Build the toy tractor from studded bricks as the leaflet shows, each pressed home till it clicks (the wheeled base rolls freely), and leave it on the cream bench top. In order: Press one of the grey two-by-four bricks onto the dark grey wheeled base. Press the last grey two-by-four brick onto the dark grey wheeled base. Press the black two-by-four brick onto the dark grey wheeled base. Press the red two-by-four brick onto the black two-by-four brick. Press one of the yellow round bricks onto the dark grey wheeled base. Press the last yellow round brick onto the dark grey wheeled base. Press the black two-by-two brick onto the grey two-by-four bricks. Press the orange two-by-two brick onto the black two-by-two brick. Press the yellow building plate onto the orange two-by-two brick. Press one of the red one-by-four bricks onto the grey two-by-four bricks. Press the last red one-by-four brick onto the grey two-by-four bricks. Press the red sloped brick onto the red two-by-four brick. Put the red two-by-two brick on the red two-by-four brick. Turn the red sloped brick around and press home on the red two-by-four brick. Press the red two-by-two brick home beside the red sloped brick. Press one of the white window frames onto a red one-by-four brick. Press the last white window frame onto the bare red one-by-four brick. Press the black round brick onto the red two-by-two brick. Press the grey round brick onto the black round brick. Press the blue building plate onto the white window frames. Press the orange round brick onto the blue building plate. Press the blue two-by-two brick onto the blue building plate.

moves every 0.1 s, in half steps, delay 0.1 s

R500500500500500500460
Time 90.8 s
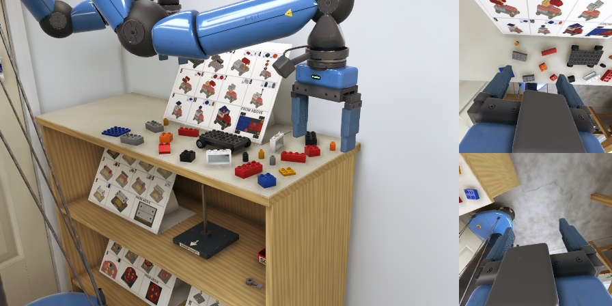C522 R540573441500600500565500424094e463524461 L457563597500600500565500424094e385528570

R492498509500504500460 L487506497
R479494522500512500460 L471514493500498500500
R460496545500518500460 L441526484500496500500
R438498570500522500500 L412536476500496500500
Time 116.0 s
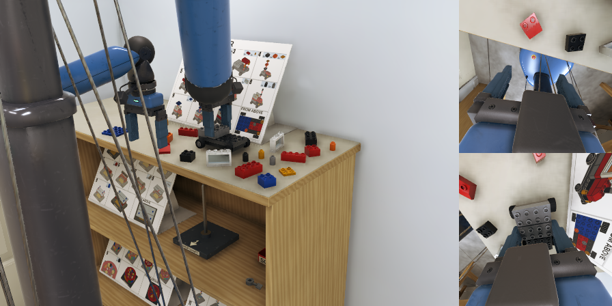C522 R490608560500600500563500577062e490552481 L445604532500600500581500441094e380557488

R502536496
R502534496
R504520495
R504504495
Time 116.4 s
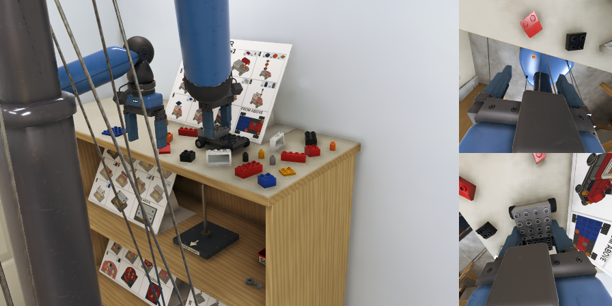C522 R489608561500600500563500577062e490552481 L445604532500600500581500441094e380557488

R502502496
hold
hold
hold
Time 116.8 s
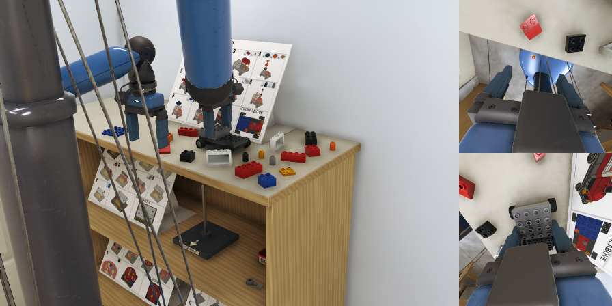C522 R490608560500600500563500577062e490553480 L445604533500600500581500441094e380557488

hold
hold
R499500498500500500510
hold
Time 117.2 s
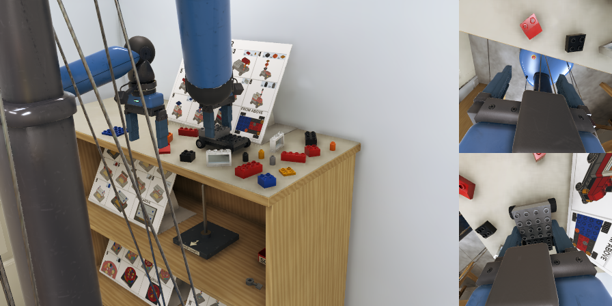C522 R490608560500600500563500577062e490553480 L445604533500600500581500441094e380557488

R500500500
hold
hold
R500500500
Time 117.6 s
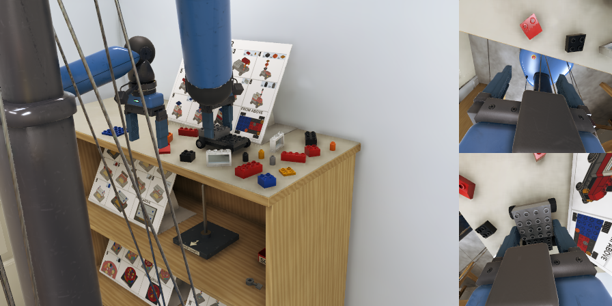C522 R490608560500600500563500577072e490553480 L445604533500600500581500441094e380557488

hold
R500488500
R500466500
R510458494500508500500
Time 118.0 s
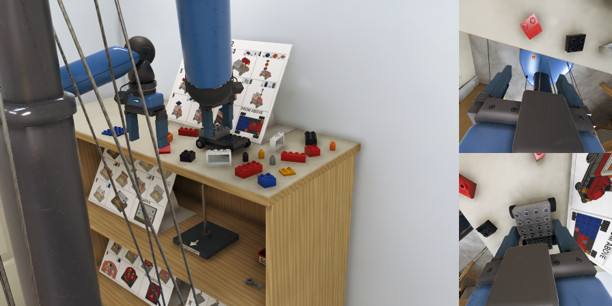C522 R490606560500600500563500577072e490553480 L445604533500600500581500441094e380557488

R529466485500522500475
R561482478500538500500
R597494475500552500500
R619502481498558501500
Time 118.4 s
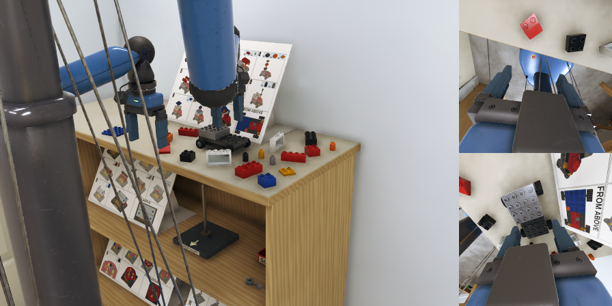C522 R500600556500600501578500562059e492554478 L445604533500600500581500441094e380557488

R627506494500556500500
R629508510500552500500
R627512518499552498500
R621514528499548498500
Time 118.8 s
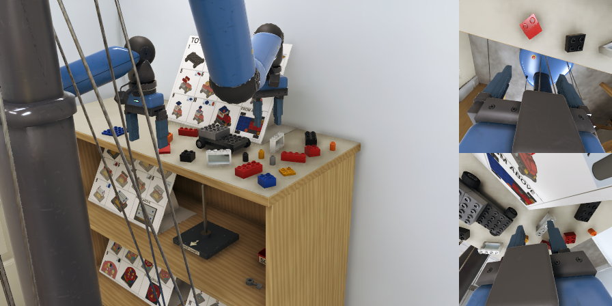C522 R528601556499600500597501524047e502552480 L445604533500600500581500441094e380557488

R615516534500544500500
R597518533502538499500
R568520529501528497500
R539520519501518497500
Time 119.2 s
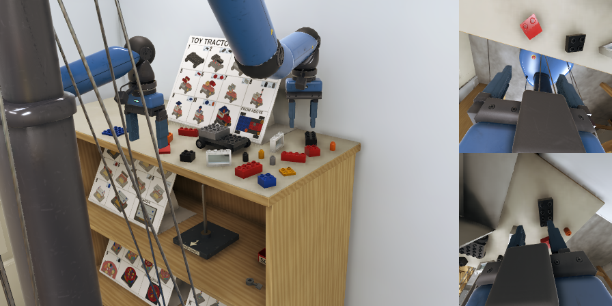C522 R551605563499600500600501492047e515542490 L445604533500600500581500441094e380557488

R518516510502510499500
R505510504
R501502502500502500500
hold
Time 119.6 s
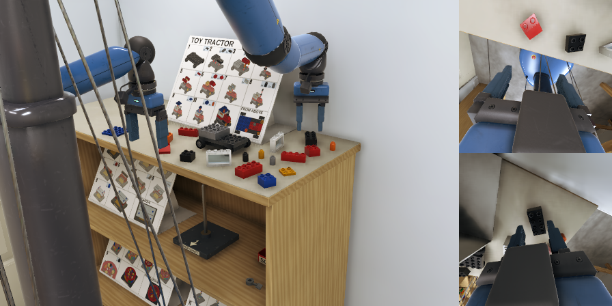C522 R555608565500600500599500485047e519536494 L445604533500600500581500441094e380557488

hold
R503506501502496499500
R504514500502494499500
R504522500500494500500
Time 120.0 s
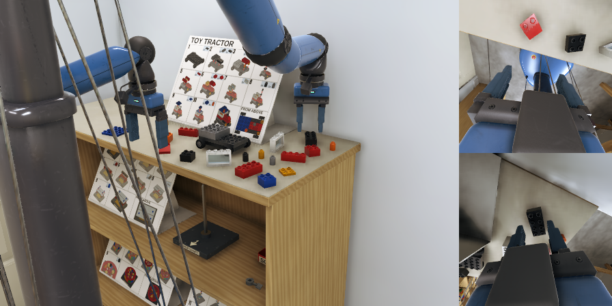C522 R555609565500600500599500487047e519536495 L445604533500600500581500441094e380557488

R503526501
R501522502500498500500
R500518500500498500460
R500512500500500500460
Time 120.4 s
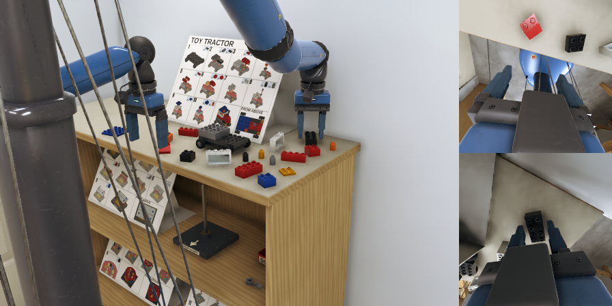C522 R556615565500600500599500489047e520534496 L445604533500600500581500441094e380557488

R500504500500500500460
R500500500
hold
R500500500500500500462
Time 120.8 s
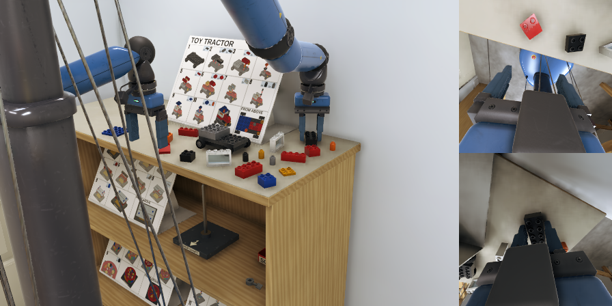C522 R556616565500600500599500489037e521533497 L445604533500600500581500441094e380557488

hold
hold
hold
R500478500
R499458498
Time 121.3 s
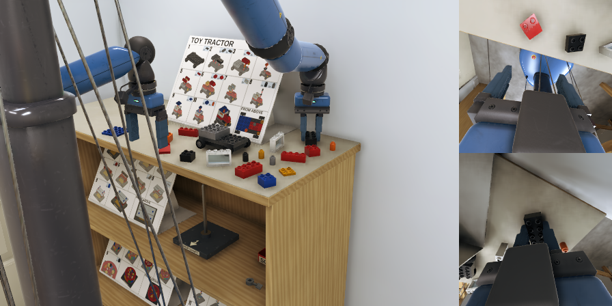C522 R556615565500600500599500489030e521533497 L445604533500600500581500441094e380557488

R491450493500494500500
R480452486500484500500
R450462471500468500500
R419474457500454500500
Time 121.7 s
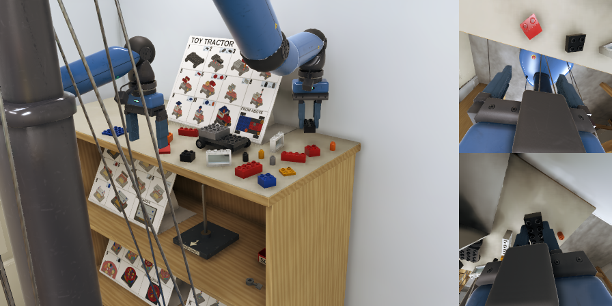C522 R553605563500600501600500498030e518539492 L445604533500600500581500441094e380557488

R396482455498446501500
R385484459498444501500
R377486468498444501500
R376488478498444501500
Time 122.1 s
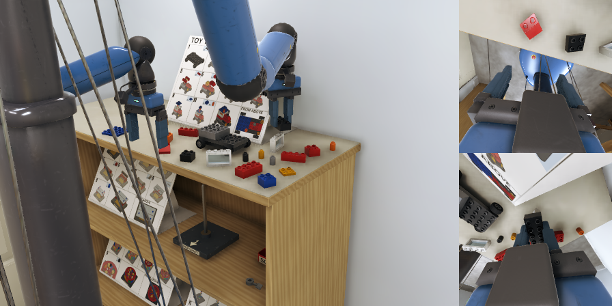C522 R530600554500600501593500537030e506551480 L445604533500600500581500441094e380557488

R382490489500446500500
R391494497500450500500
R415500502498458501500
R442506504498468501500
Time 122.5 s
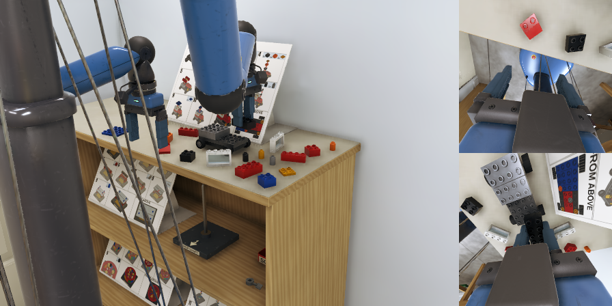C522 R505598552501600500571499570030e495555474 L445604533500600500581500441094e380557488

R470512504501482502500
R490514503
R498510501
hold
